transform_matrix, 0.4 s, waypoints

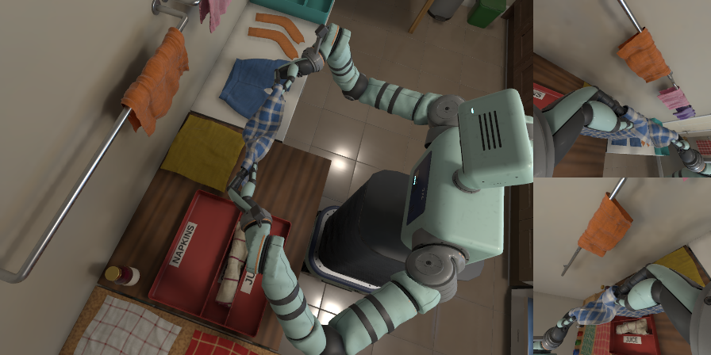R 568 -52 419, 0 100 0, 87 0 -49, 0, tips 10 38 103, 18 40 105, 3 40 106. L 567 163 416, 0 -100 0, -87 0 49, 0, tips 13 -33 106, 19 -43 106, 4 -35 103. Base. Camera 497 423 1024, 4 -38 -92, -95 -31 8
right matrix: 0.491 0.871 -0.004 0.568 0.001 0.005 1.000 -0.052 0.871 -0.491 0.002 0.419; gripper: 0.000; thumb: 0.010 0.038 0.103; index: 0.018 0.040 0.105; middle: 0.003 0.040 0.106
left matrix: 0.489 -0.872 -0.004 0.567 -0.006 0.001 -1.000 0.163 0.872 0.489 -0.005 0.416; gripper: 0.000; thumb: 0.013 -0.033 0.106; index: 0.019 -0.043 0.106; middle: 0.004 -0.035 0.103
base: 0.000 0.000 0.000

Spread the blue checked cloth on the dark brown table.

right matrix: 0.495 0.869 -0.003 0.594 0.001 0.003 1.000 -0.072 0.869 -0.495 0.001 0.407; thumb: 0.019 0.071 0.081; index: 0.015 0.016 0.090; middle: 0.005 0.026 0.097
left matrix: 0.489 -0.872 0.000 0.594 -0.004 -0.002 -1.000 0.146 0.872 0.489 -0.004 0.405; thumb: 0.018 -0.074 0.081; index: 0.014 -0.015 0.090; middle: 0.005 -0.026 0.097
base: 0.000 -0.001 0.000
